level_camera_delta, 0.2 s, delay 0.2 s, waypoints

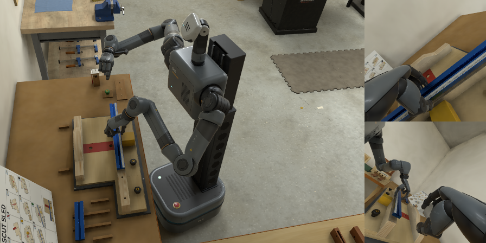R -299 1246 1484, -6 74 -67, -6 -67 -74, 20, tips 17 21 124, 26 71 125, 6 44 75, -13 40 67. L -214 1336 1173, 0 100 1, 98 0 21, 31, tips 16 -23 123, 26 -71 124, 6 -71 124, -14 -43 56. Base. Camera 1454, 6 72 69, 100 -8 0

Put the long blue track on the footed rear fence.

R500500500501501501501t500500500i500500500m500500499r500500500 L500507501501500500485t503476493i499512497m500511496r500502501 B500500500
